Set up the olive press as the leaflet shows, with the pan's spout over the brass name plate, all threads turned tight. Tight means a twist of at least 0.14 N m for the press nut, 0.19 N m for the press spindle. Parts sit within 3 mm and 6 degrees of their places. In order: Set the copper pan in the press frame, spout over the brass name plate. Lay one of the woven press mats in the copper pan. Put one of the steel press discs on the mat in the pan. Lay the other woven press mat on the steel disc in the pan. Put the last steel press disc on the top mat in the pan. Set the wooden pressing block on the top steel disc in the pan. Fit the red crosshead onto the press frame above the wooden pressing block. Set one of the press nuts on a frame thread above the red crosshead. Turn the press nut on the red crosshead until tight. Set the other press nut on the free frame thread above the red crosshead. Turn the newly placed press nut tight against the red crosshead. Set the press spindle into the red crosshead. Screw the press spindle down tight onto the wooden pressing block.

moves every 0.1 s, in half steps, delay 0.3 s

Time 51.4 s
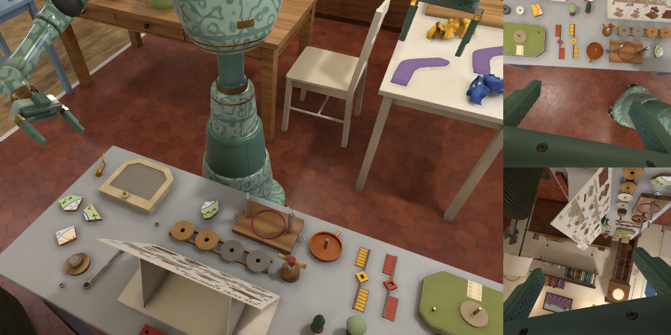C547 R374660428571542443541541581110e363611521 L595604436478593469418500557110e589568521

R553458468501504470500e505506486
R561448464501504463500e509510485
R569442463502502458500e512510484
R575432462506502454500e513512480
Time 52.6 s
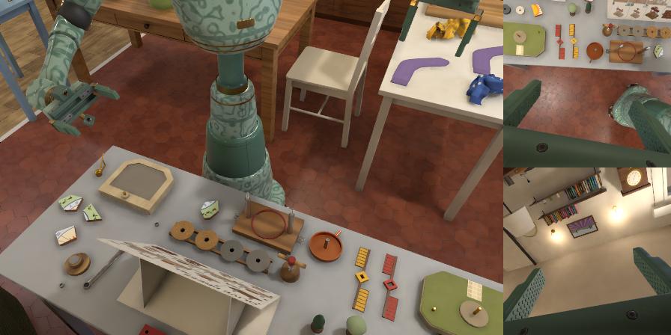C547 R415621408579475444551477583110e370617509 L595604436478593469418500557110e589568521

R573386494541456418500e526508460
R572390498547448417500e528506458
R573394501550440420500e528502458
R574404502556432422500e529500457
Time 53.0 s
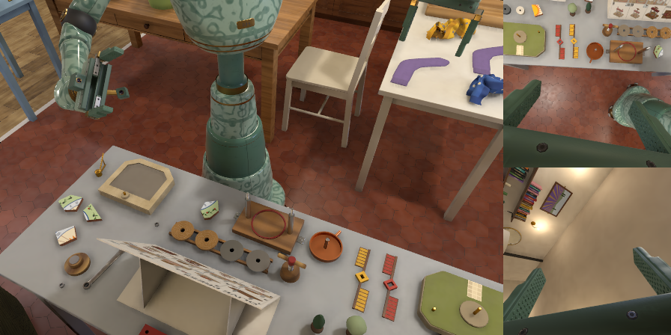C547 R434594404565441452497435576110e376619499 L595604436478593469418500557110e589568521

R574430497567426430500e522494459
R564488474578436455500e504486472
R527566442583462494500e481480495
R476632423580492527500e463478515
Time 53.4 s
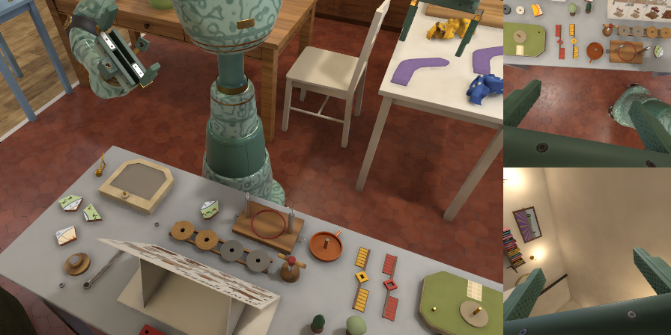C547 R448576404551428453436432536110e381619492 L595604436478593469418500557110e589568521

R423668417578514543500e453474524
R384678425578528546500e452472526
R360672442576536542500e459472524
R353658461574542535500e470476519
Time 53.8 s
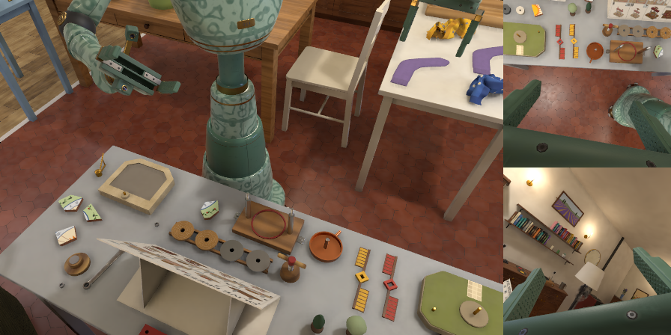C547 R450593391560462430432429480110e379616490 L595604436478593469418500557110e589568521

R363632477570544524500e481482508
R395596489565542515500
R435552495558534510500
R470504497551524507500e498466460
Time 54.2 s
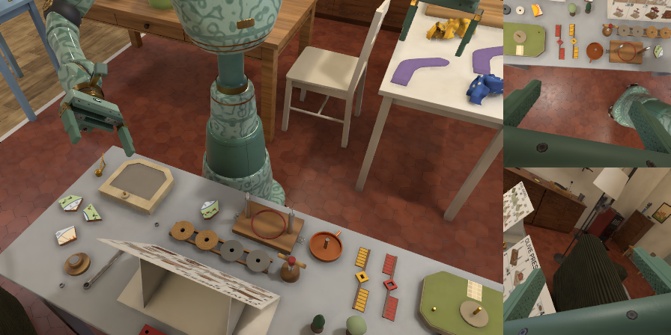C547 R422627380542521412443430457110e370609494 L595604436478593469418500557110e589568521

R492470504546514506500e498456453
R499452514543508506500e496448454
R498442526542504508500e494442455
R493438535540502511500e494442462
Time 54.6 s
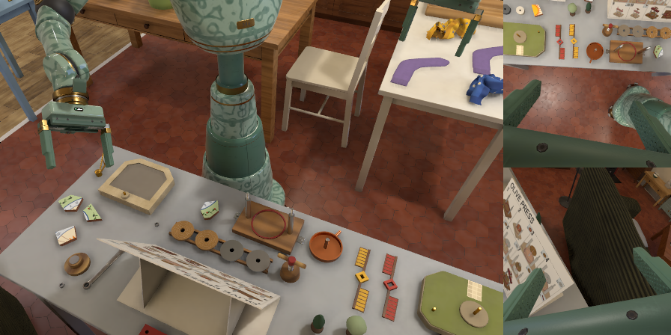C547 R410634379521560423435450443110e368602487 L595604436478593469418500557110e589568521

R487434543537500514500e493440469
R486428550533500516500e492438474
R494416556529502512500e492434478
R508412555522508504500e491430483
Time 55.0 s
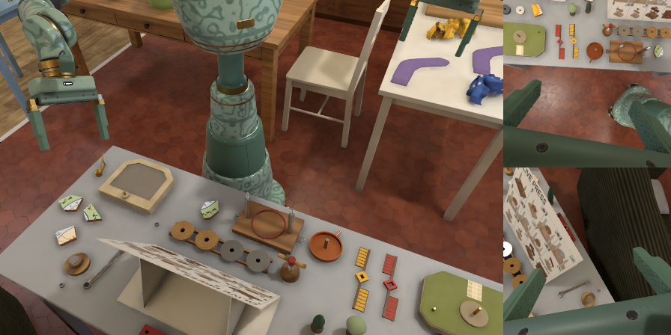C547 R409621386514581443437463432110e367590480 L595604436478593469418500557110e589568521

R523422548512514497500e489434491
R530438543507520491500e492448497
R530450543505524486500e490454503
R523460546507526485500e489458507
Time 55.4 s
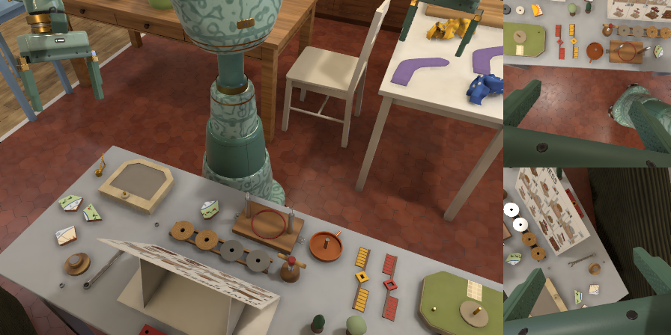C547 R411604397508589455434471430110e364576477 L595604436478593469418500557110e589568521

R513470548508526486500e486464512
R507476546509526489500e485468516
R503482545509526489500
R500486543509524489500
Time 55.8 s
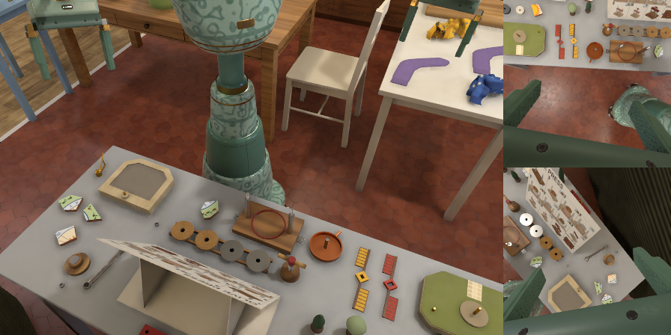C547 R415596406508590458422480441110e362569478 L595604436478593469418500557110e589568521

R498490542509524489500
R498494539507522491500
R497496533506520492500e488490516
R497498530508516493500e493496512
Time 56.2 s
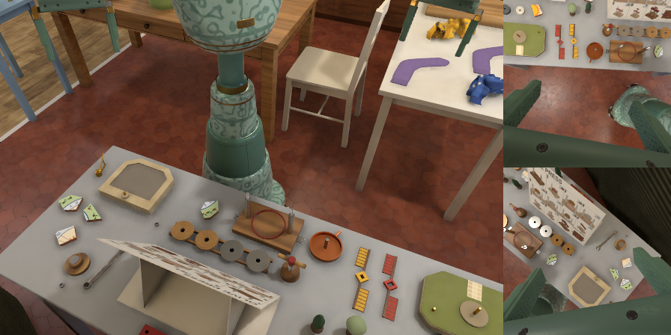C547 R416593416508592462410490458110e359561483 L595604436478593469418500557110e589568521

R496500528508514493500e493500512 Le499502502
R497500523506512495500e493496509
R499500517504510495500e494496508
R499500512502506497500e495498504
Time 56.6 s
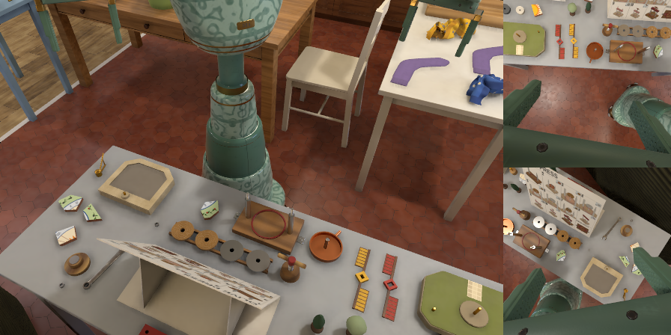C547 R415592422508593465405496469110e357560486 L595604436478593469418500557110e589569521

R498500509501504498500
hold
hold
hold
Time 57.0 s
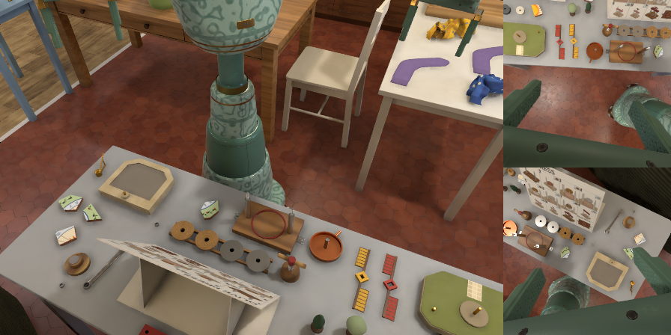C547 R415592426509594466403500476110e356559488 L595604436478593469418500557110e589568521

R500500500
R500504500 L499504502
R500512500e501512498 L499512502e500512500
R499518502e501520498 L500520500e498522499
R499524502e500526500 L500526500e500532497
R500530500e500528500 L500530500e500536497
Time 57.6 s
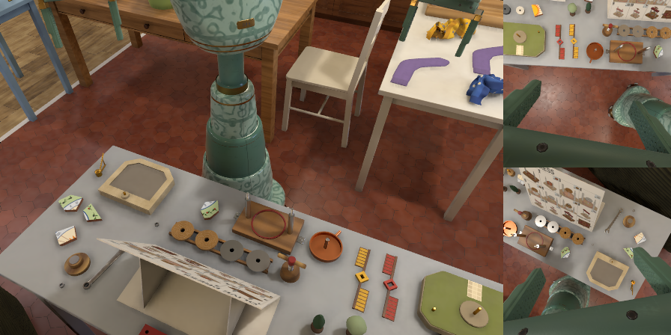C547 R415593425508594467403500476110e356559488 L595604436478593469418500557110e589568522

R500538500e500530500 L500536503e501542498
R500542500e500526503 L500540503e501544498
R500542503e499526504 L500542500e501540498
R500536503e500530500 L500538500e501538498
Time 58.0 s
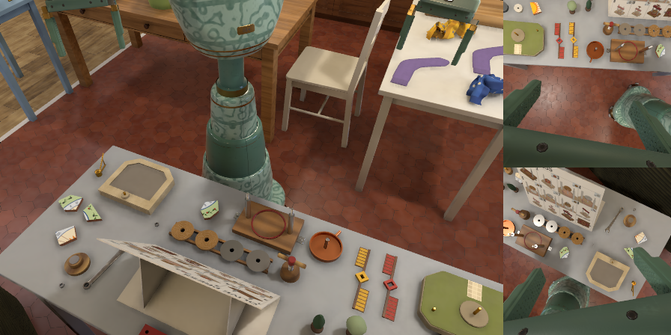C547 R415599426508594467403500476110e356564488 L595610436478593469418500557110e589575521

R500530500e500530500 L500530500e501534498
R500528500e500528500 L499528502e504534498
R499536502e500532500 L499534502e504540498
R499540502e500534500 L502540501e504544498
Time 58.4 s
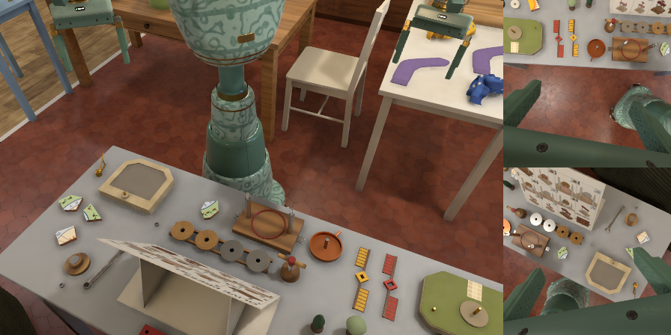C547 R415607426508594467403500476110e356570489 L595618436478593469418500557110e589584521

R500538500500500500500e500536500 L502542501e502546497
R500538500e500534500 L500538500e501542498
R500532500e500528500 L499532502e504536498
R499532502e500526503 L499532502e504534498
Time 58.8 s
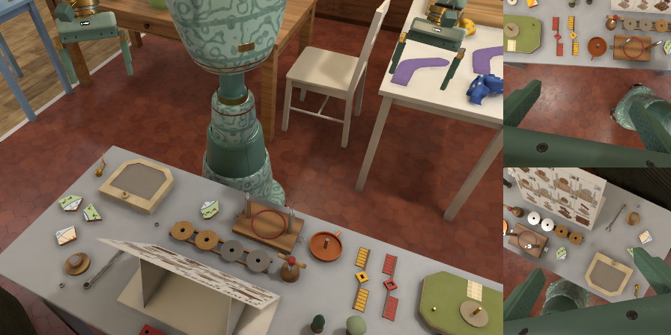C547 R415615425508594467403500476110e356577489 L595626436478593469418500557110e590592521

R500532503e502526501 L499532502e504534498
R500530500e502526501 L500530500e502534497
R500530500e502526501 L502530501e505534496
R500532500e502528501 L500534500e504538498
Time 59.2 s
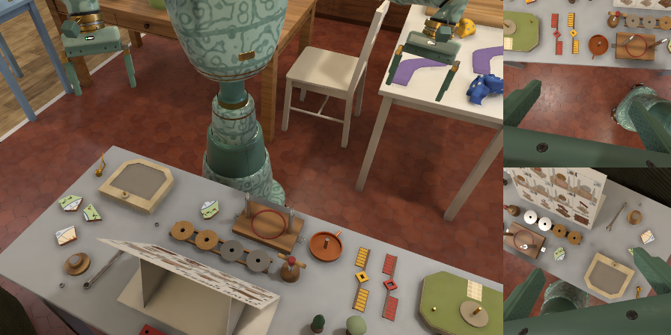C547 R415623425508594467403500476110e356583489 L595634436478593469418500557110e591601521

R499532502e502528501 L499534502e507538498
R499536502e500528503 L499536502e507540498
R499538502e502528501 L502538501e507542498
R500538500e502528501 L500538500e505542496
